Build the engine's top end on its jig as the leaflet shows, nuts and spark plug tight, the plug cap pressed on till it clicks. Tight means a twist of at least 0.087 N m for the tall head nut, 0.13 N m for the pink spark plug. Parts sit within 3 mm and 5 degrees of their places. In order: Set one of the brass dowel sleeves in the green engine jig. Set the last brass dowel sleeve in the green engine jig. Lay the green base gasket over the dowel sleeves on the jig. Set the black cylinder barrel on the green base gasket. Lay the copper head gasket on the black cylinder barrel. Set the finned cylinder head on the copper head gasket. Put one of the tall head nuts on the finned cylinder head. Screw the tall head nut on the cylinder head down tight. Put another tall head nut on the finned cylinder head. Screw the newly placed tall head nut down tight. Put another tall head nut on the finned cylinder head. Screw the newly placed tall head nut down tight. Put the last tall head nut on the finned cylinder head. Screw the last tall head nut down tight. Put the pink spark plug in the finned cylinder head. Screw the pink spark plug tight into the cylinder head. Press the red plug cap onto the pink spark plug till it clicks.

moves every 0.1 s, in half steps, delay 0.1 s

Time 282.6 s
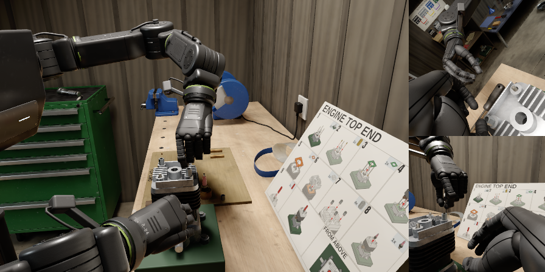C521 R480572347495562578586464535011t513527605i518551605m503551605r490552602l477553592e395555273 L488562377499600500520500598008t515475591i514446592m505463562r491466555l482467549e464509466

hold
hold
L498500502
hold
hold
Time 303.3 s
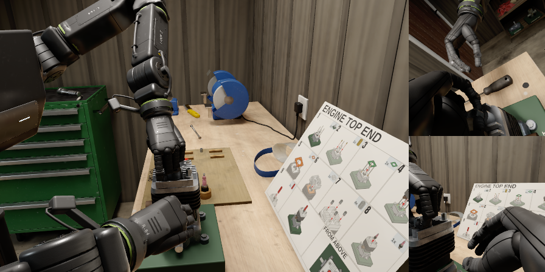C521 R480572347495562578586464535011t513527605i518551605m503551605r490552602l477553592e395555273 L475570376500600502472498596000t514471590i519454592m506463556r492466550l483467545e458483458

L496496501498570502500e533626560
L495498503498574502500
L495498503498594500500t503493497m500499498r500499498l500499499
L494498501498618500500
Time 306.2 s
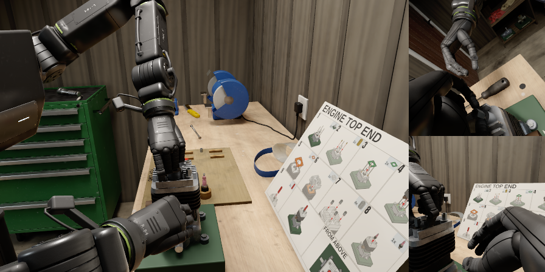C521 R480572347495562578586463535011t513527605i518551605m503551605r490552602l477553592e395555273 L474569376499600501464498593008t515475590i516446592m506463558r492465551l481466545e456480456

L503498507498388498500m500501503
L501496504499366496500m500500502r500501502l500500501e527536458
L500494502499356496500r500499502l501501502e519512416
L496496501501356496500r500499502e506484379
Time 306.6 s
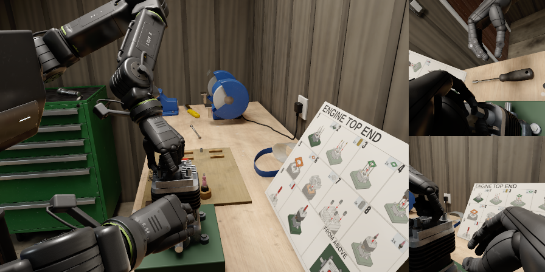C521 R480572348495563578586464535011t513527605i518551605m503551605r490552602l477553592e395555273 L475569377499600501416498555007t515475590i515446592m506464562r492467553l482466548e461487453

L493498503501354496500e491470362
L493498505503354496500e466450344
L493498505502358498500t500499500e458456353
L493496503502396498500
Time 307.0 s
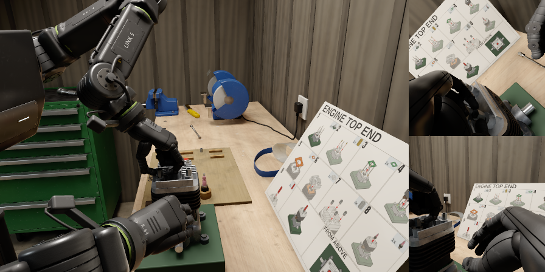C521 R480572347495562578586464535011t513527605i518551605m503551605r490552602l477553592e395555273 L474569377499600500403499475008t515475590i515446592m506463562r492466555l482467550e457480430

L495498503502440498500
hold
hold
L497498504
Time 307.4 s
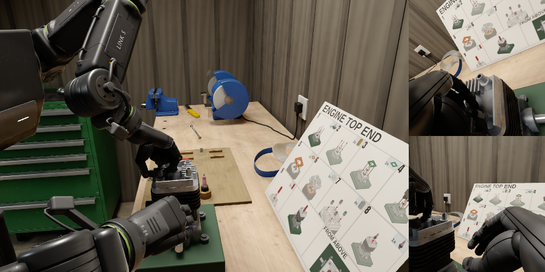C521 R480572347495562578586464535011t513527605i518551605m503551605r490552602l477553592e395555273 L474569377500600500418500443007t515474591i515446592m506463562r492466555l482467550e455479423

hold
L498498500500502500500t499501500i500505500
L500498502500504500500t500501500
L500498502500506500500t500501500i500506500
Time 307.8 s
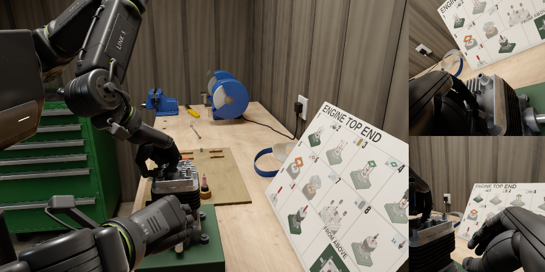C521 R480572347495562578586464535011t513527605i518551605m503551605r490552602l477553592e395555273 L474569377500600501418500443006t515475591i515449592m506463562r492466555l482467550e455479423

L499498504500506500500i501506500e493492496
L498500502500514500500i501506499e490486498
L498500502500532500500t500498500i500501499
L498500502500560500500t500495498i500503497m500500499r500500499l500500499
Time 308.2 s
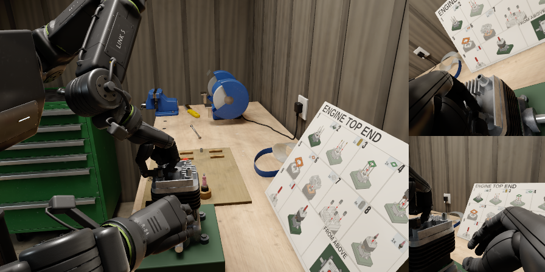C521 R480572347495562578586464535011t513527605i518551605m503551605r490552602l477553592e395555273 L474569377500600501415501447004t515476591i516455592m506463562r492466555l482467550e454477423

L500498502500596502500t500492497i501506496m500500497r500500497l500500498e520508582
L500498500500622502500t501492496i502508495e540538626
L500498500498638502500t501492497i502508496m500500497r500500498l501500498
L500498500498644500500i501509495m500500497r500500498l501500498
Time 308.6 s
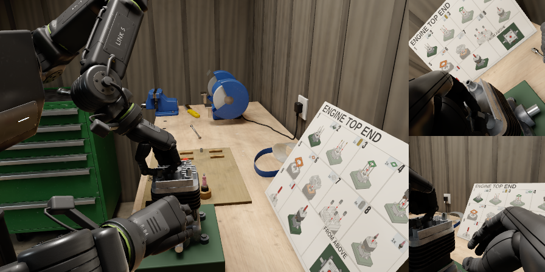C521 R480572347495562578586464535011t513527605i518551605m503551605r490552602l477553592e395555273 L475569377499600501400499499001t515473590i517454592m506463559r492466553l482467548e458481440

L498498500498646500500r500500498e505530627
L496498497498636500500m500500497r500500498l500500498e502540613
L496498499498618502500
L496498501498598502500t503493497m500500498r500500498l500500498
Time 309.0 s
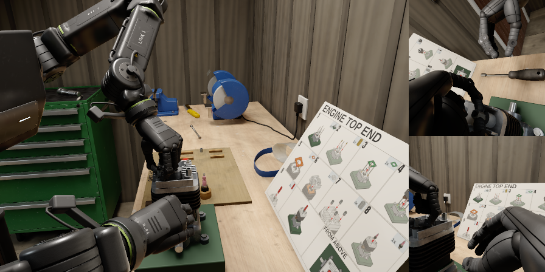C521 R480572347495562578587464535011t513527605i518551605m503551605r490552602l477553592e395555273 L475569376500600502430498571001t513472590i520455592m506463556r492467550l483467546e459486458

L496498501498586502500e487476502
L498498502498578500500m500499498r500499498l500499498e502508511
L498498500496574499500e521566539
L498498500496572499500t504493497i497509494e532614555
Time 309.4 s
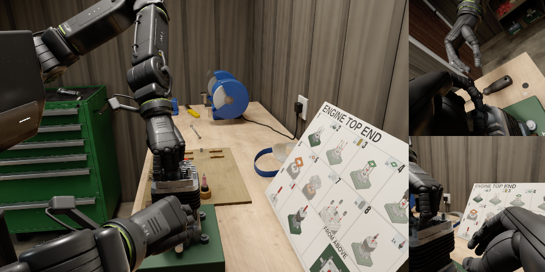C521 R480572347495562578586464535011t513527605i518551605m503551605r490552602l477553592e395555273 L475569376500600502473498596001t514472590i521455592m506462553r492466548l482466544e458486460

L498498502498574500500
L497498504500592500500r499499499l500499500
L495498503500614500500i500509495
L493500503500634502500e528594451
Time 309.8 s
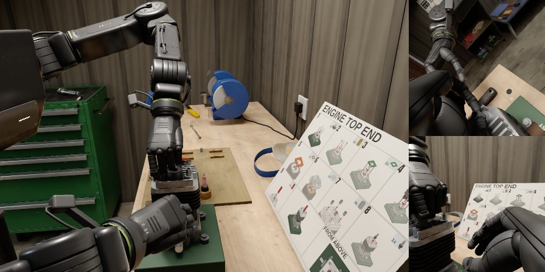C521 R480572347495563578586464535011t513527605i518551605m503551605r490552602l477553592e395555273 L474569375501600502518498598002t516472590i516454592m506462553r492465547l482466543e463505465

L493500503497642504500e529564416
L493498503497610504500i499510493r500499500
L495498503498564502500
hold
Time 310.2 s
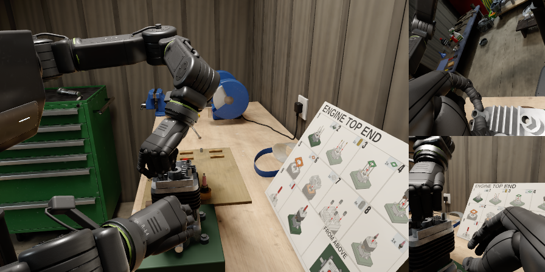C521 R480572347495562578586464535011t513527605i518551605m503551605r490552602l477553592e395555273 L474569375500600501579500562002t516472590i516454592m506462553r491465547l482465543e467514455

Li502508495
hold
L499498504500500500500
hold
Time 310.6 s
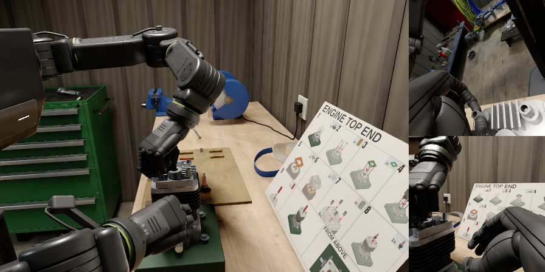C521 R480572347495562578586464535011t513527605i518551605m503551605r490552602l477553592e395555273 L474569375500600500582500557002t516472590i517454592m506462553r491464547l482465543e467514454

Lt501493497i501509494
Lt501496498i500506496
L499498504500496498500t500499500i500501500
L499498504500486498500t500501500i501499500
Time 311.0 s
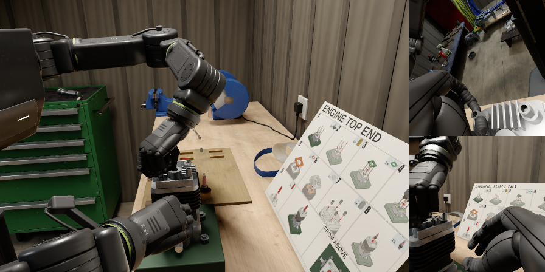C521 R480572347495562578586464535011t513527605i518551605m503551605r490552602l477553592e395555273 L474569375500600500582500557002t516472590i516454592m506462553r491464547l482465543e467514454

L499498504500466500500t500502500i501498500
L499500504500440500500t500502500i500498500e489482543
L501500504500406500500t500503500i500498500
L501498504500378498500t500503500i500497500e475438562
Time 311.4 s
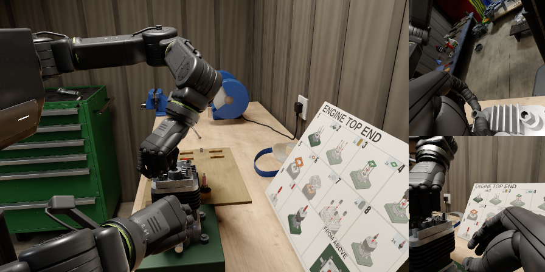C521 R480572347495562578586464535011t513527605i518551605m503551605r490552602l477553592e395555273 L474569375500600501568499574005t516474591i516451593m506462553r491464547l482465543e466511460

L501498504500364498500t500501500e469402545
L500496502496368497500t500499500e462354498
L498496502494390499500
L498494502496414499500i500498499m500501503r500501502l500501502e455352428
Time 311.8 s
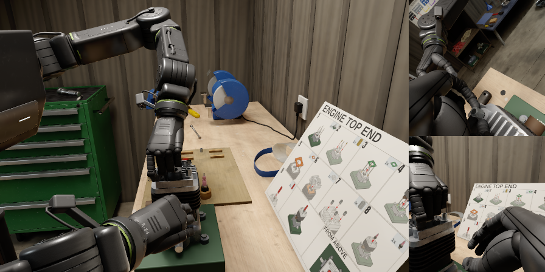C521 R480572348495563578586464535011t513527605i518551605m503551605r490552602l477553592e395555273 L475570376501600502500498600008t516476591i516449593m506462553r491464547l482465543e460491462

L495496505498432502500t499499500i499498499m500501506r500501503l500501503e471414451
L495498505500438502500m500501506l500501502
L497500505500420500500m500500505r500501505l501502503
L501498506500394498500t499500500i499500500m499500504
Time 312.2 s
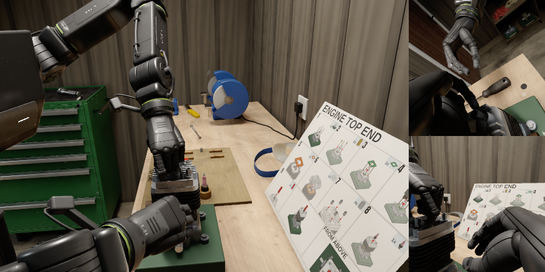C521 R480572347495562578586463535011t513527605i518551605m503551605r490552602l477553592e395555273 L474569376499600502460498591007t515475591i516447592m506463559r492465550l482466546e457483458

L501496504498370498500r500500504l501501502e527540467
L500494502499358496500r500500502l500500501e521514425
L496496501499354496500l500500501e510490388
L496498501501354496500r500500501e493468360
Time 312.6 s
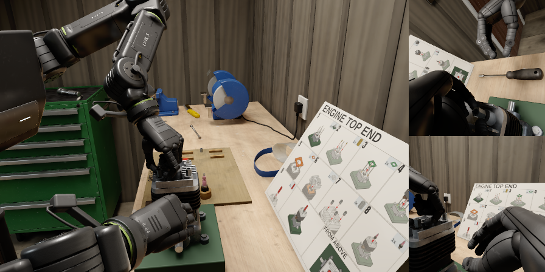C521 R480572348495563578586464535011t513527605i518551605m503551605r490552602l477553592e395555273 L475569377498600501409498542007t515475591i515447592m505464562r492466555l482468548e461487450

L493498503503354496500l500500501e467444340
L493498505503354496500e451442339
L493498505503382496500l500499501e457462377
L495496503502428498500t500499500
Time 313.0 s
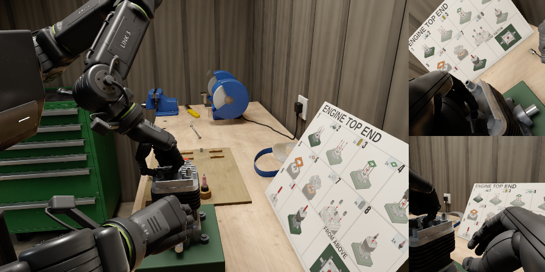C521 R480572347495562578586464535011t513527605i518551605m503551605r490552602l477553592e395555273 L474569377500600500408500462007t514475591i515447592m505464562r492466556l482468550e456479426

L497498504502468500500
hold
hold
hold
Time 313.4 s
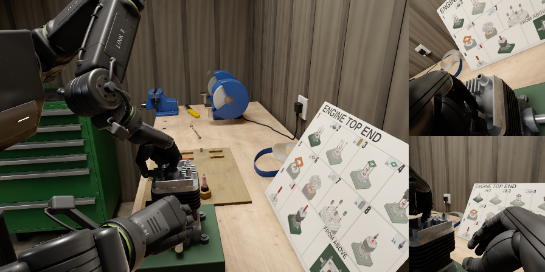C521 R480572347495563578586464535011t513527605i518551605m503551605r490552602l477553592e395555273 L474569377500600500418500442007t514475591i515447592m505464562r492466556l482467550e454478422

L496500501500504500500t500501500i500503500
L498500502500506500500i501505500
L497500504500508500500i501505500
L499498504500510500500i501505500
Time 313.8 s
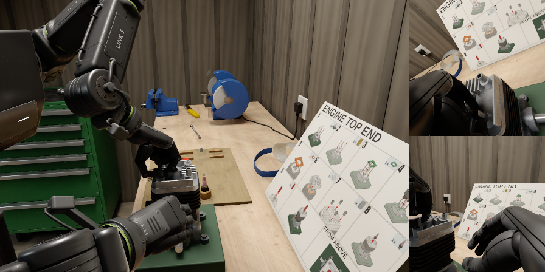C521 R480572347495562578586464535011t513527605i518551605m503551605r490552602l477553592e395555273 L474569377500600501417500444006t514475591i515450592m505464562r492466556l482467550e455478422

L500498502500524500500i500505500
L500498502500546500500i500505500
L500500502500582500500t500498499i500501499
L498500502500612502500t501495498i501503497m500500499r500500499l501500499e527516601
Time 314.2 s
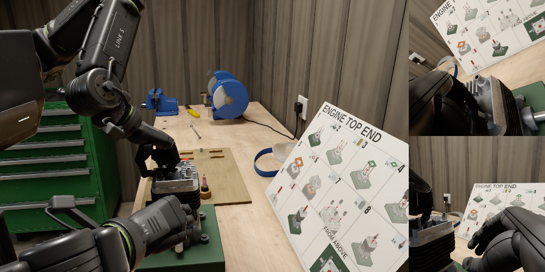C521 R480572347495562578586464535011t513527605i518551605m503551605r490552602l477553592e395555273 L474569377500600501409500458004t514475591i515454593m505464562r492466556l482467550e455477426

L498498500498634502500t501493497i502506495m500500497r500500497l501500498e531532631
L500498500498642502500t501492497i502508495
L500498500498644500500m500500497l500500498e512534633
L498498500498642500500i500509496m501500497r500500498l500500498e505536619
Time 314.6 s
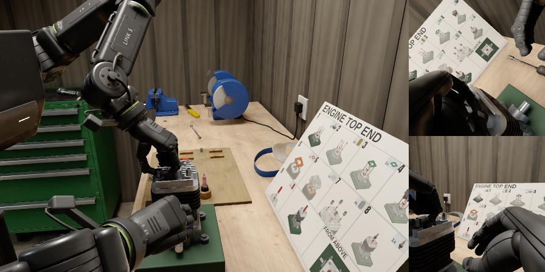C521 R480572348495563578586464535011t513527605i518551605m503551605r490552602l477553592e395555273 L475569376499600501405499531002t515473590i518454591m505464559r492466553l482467548e459481447

L496498499498628500500t501493497r500500498e504542601
L496498501498612502500i499509495m500500497r500500498l501500498e499528565
L496498501498598502500r500500498
L498498502496588499500e500506512
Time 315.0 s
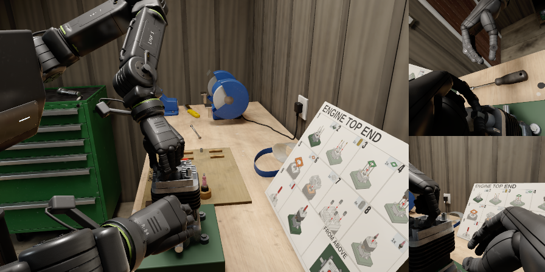C521 R480572347495562578587464535011t513527605i518551605m503551605r490552602l477553592e395555273 L474569376499600502450498586001t514472590i516453592m505463556r492466551l483467546e458485460

L498498500496582499500i502509495m500499498r500500498l500500498
L498498500496576499500
L498498502498580502500
L498498502498600502500
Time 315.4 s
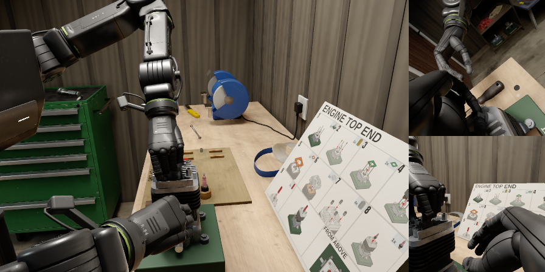C521 R480572347495563578586464535011t513527605i518551605m503551605r490552602l477553592e395555273 L474569375500600502494498600002t514472590i517454592m505462553r492466549l482467544e461495464

L495498503500620502500m500500499r500499499l500499499e531610480
L493498503498638502500
L493498503497636504500e526560420
L493498503497600504500
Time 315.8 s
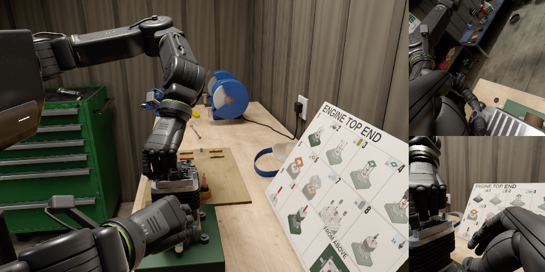C521 R480572347495563578586464535011t513527605i518551605m503551605r490552602l477553592e395555273 L474569375501600502558498581001t514472590i517454592m505462553r492466548l482466543e466512459

L495498503498556502500i501509494r499499499l500499500
hold
Lt502495498i499508495
Lt503494498i498508495r500499499
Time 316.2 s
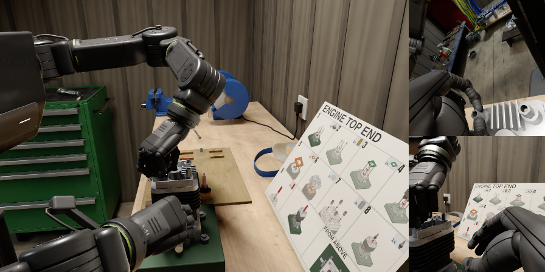C521 R480572347495562578586464535011t513527605i518551605m503551605r490552602l477553592e395555273 L474569375499600500582501557001t514472590i520455592m505462552r491465547l482465543e467513454

hold
L499498504502498498500t501497499i499504498
L499498504500496498500t499500500i497499500r500501500
L500498502500482498500t500501499i498498500
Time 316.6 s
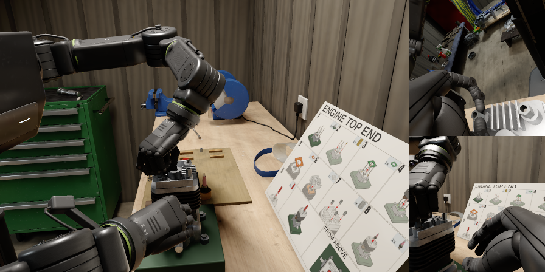C521 R480572347495562578586464535011t513527605i518551605m503551605r490552602l477553592e395555273 L473569375500600500582500557002t514473590i519455592m505462552r491464547l482465543e467513454

L500500502500462500500t500501499i500498499
L502500502500432500500t500502500i500498500e488480549
L502500502500398500500t500503500i500497500r500500501
L502498502500374498500i500497500m500500501
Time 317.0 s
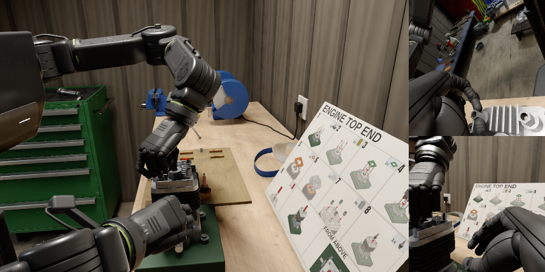C521 R480572347495562578586464535011t513527605i518551605m503551605r490552602l477553592e395555273 L474569375500600501565499576005t514475590i518452592m505462552r492465547l482465543e465510460

L500498502498364498500t500501500e469394534
L498496502496374497500t500498500i498497500m500501504r500500503l500500502e460348488
L498494502494398499500m500501506r500501503l500501503
L497494504496422499500i498498500m500501506l501502505e453352421
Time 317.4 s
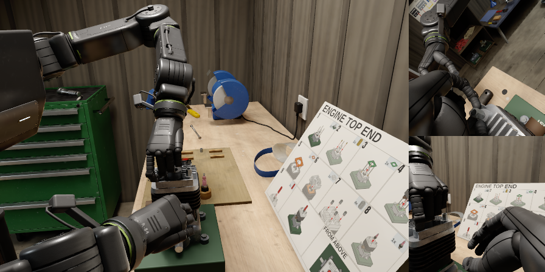C521 R480572348495563578586464535011t513527605i518551605m503551605r490552602l477553592e395555273 L475570375501600502497498600007t514475590i517448592m505463555r492465549l482465544e460489461

L497496505498438502500m500500505r500501504l500501504
L495498505500444502500i499500500r500500504
L495500505500434502500t501500501i499500500
L501500506500406500500m500500501r500500502l500500501
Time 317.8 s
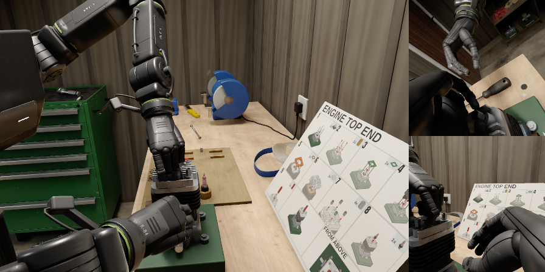C521 R480572347495562578586463535011t513527605i518551605m503551605r490552602l477553592e395555273 L474569376499600501461499592007t514474590i516447592m505464561r492466554l482467549e457481457

L503498507498378498500e528548483
L501496504499360496500l501501501
L498496502499356496500e514500399
L494498501501354496500e505486374
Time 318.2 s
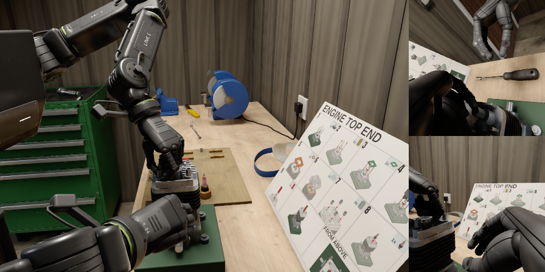C521 R480572348495563578586464535011t513527605i518551605m503551605r490552602l477553592e395555273 L475569377499600500412499547007t515475591i515447592m505464562r492466555l482467550e461487451

L493498503502354498500e479458351
L493498505502354498500e459446341
L493498505502372498500e456456365
L493496503502414498500
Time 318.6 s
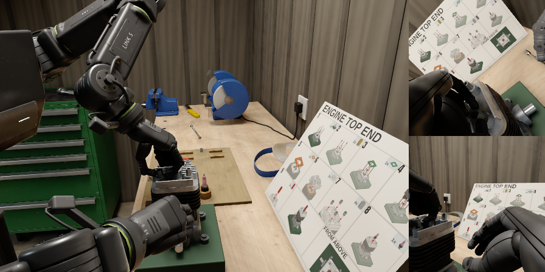C521 R480572347495562578586464535011t513527605i518551605m503551605r490552602l477553592e395555273 L474569377499600499406499467007t515475591i515447592m505464562r492466555l482467550e457480428

Lt500499499
L497498504502486500500
hold
hold
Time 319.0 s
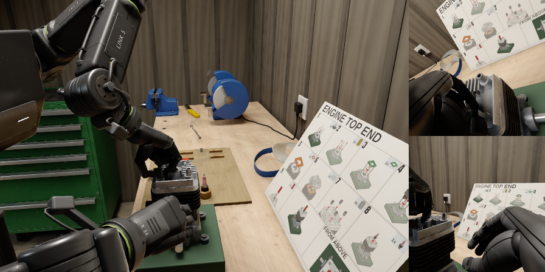C521 R480572347495562578586464535011t513527605i518551605m503551605r490552602l477553592e395555273 L474569377500600500418500443006t515474590i515447592m505464562r492466555l482467550e455479423

L498500502500502500500i500502500
L500500502500504500500t500496500i500505500
L501500504500506500500i500505500e496496499
L501498504500510500500i501505499e492490498
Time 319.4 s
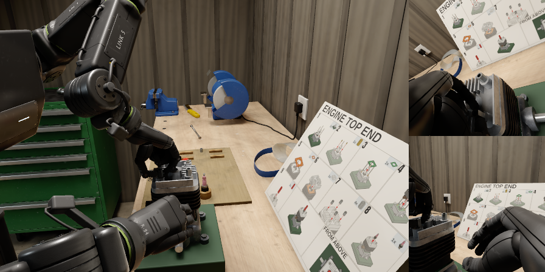C521 R480572347495562578586464535011t513527605i518551605m503551605r490552602l477553592e395555273 L474569377500600500417500444003t515473590i515450592m505464562r492466555l482467550e455479423

L499498504500526500500t500502500i501505500e493486507
L499498504500546500500i501505500
L502500502500582500500t500498499i500502499e513496560
L500500502500612502500t500493497i500504496m500500498r500500498l500499498e535528609
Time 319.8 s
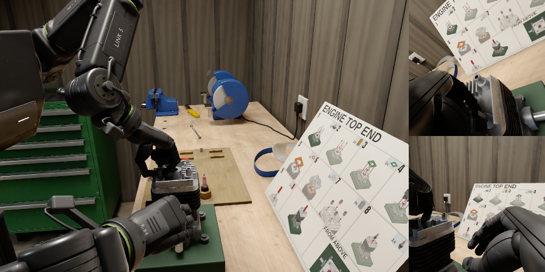C521 R480572347495562578586464535011t513527605i518551605m503551605r490552602l477553592e395555273 L474569377500600501409500458003t515475591i516454593m505464562r492466555l482467550e454477426

L500500500500634502500t501490496i501506495m500500497l500500498e541544641
L500498500498642500500r500500497l501500498
L500498500498646500500t501491497i502508496m500500497l501500498
L498498500498642500500t501491496r500500498e502536621
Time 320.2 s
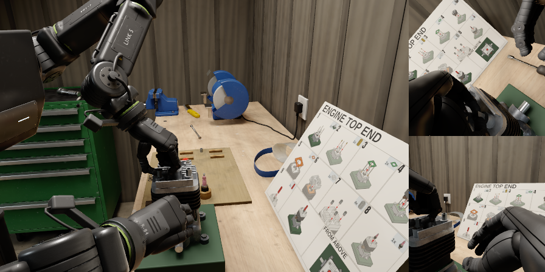C521 R480572348495563578586464535011t513527605i518551605m503551605r490552602l477553592e395555273 L475569376499600501405499531001t515472590i516454591m505464559r492467553l483467548e459482448

L498498500498626500500m500500497r500500498l500500498e499534596
L498498502496604501500r500500498l500500498
L496500501498588502500
L498498502498580502500t502493497m500500498r500500498l500500498e493482496
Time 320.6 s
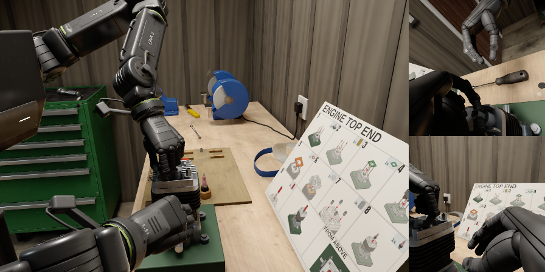C521 R480572347495563578587464535011t513527605i518551605m503551605r490552602l477553592e395555273 L475569376499600502448498585000t514471590i519453592m505464556r492467550l482467545e458485459

L498498500498574500500e508530520
L498496498496572499500e525590548
L498498500496572499500t503493497i499509494m500499498r500499499l500499499e532628555
L498498502498582502500
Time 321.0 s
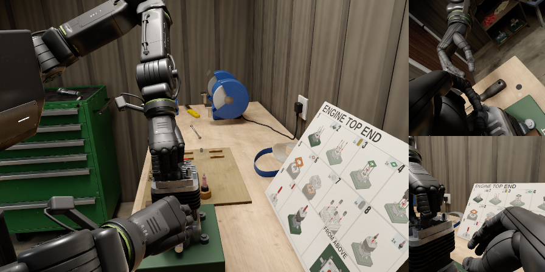C521 R480572347495563578586464535011t513527605i518551605m503551605r490552602l477553592e395555273 L475569375500600501488499599000t514472590i519454592m505463554r492467549l482467544e460494464

L498500502500604500500
L494498501500626500500
L493498503498640502500r499499499l500499500e528570432
L493498503497628504500
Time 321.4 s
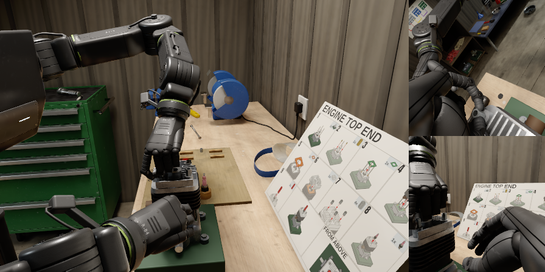C521 R480572347495563578586464535011t513527605i518551605m503551605r490552602l477553592e395555273 L474569375501600502546498589000t514471590i521454592m505463553r492466548l482466543e465511461

L493498503498586502500
L495498503t504493497i496509494r500499499
hold
L497498504500502500500
